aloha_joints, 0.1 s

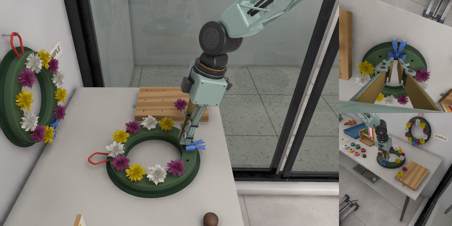R joints 34 38 98 17 35 -56, 774 -427 56, 24 4 -97, -16 99 0, 14. Torso joints 55. Base. Camera 812 238 655, 2 -80 -61, -100 -2 -1
[0.586, 0.663, 1.704, 0.292, 0.614, -0.971, 0.08, 0.055, 0.000, 0.000, 0.000]

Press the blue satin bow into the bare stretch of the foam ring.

[0.586, 0.674, 1.711, 0.299, 0.599, -0.979, 0.08, 0.055, 0.000, 0.000, 0.000]
